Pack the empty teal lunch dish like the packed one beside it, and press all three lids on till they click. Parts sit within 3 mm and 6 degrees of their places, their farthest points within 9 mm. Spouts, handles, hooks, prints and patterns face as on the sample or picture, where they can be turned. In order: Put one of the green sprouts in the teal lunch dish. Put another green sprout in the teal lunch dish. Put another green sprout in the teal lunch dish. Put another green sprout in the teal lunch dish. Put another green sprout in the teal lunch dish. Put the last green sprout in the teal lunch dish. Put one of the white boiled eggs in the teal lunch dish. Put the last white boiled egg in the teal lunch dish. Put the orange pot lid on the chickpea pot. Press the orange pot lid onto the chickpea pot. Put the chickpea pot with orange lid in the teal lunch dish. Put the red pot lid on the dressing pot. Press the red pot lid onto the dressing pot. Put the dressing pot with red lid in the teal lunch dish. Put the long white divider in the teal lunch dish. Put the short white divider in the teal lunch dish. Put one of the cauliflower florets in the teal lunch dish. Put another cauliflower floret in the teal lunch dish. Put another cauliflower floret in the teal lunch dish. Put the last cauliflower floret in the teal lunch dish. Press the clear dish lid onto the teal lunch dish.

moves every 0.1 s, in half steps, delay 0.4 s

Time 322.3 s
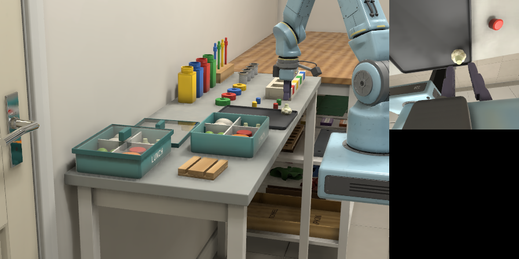C516 R569620733500600500530500596024e590500695

R501506506
R501500504
hold
R500500500500500500490
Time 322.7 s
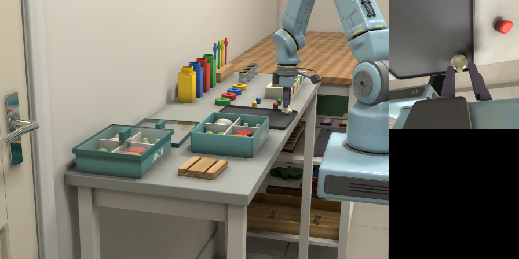C516 R569625734500600500530500596024e588503700

hold
hold
hold
hold
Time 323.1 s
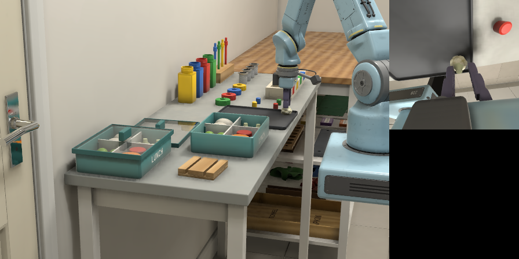C516 R569625734500600500530500596024e588503700

hold
R500488500
R500472498
R497446495
R493430485
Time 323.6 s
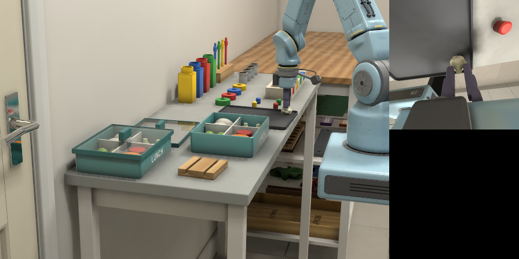C516 R569625734500600500530500596016e588503700

R483440459
R471466430
R458486409
R454496397
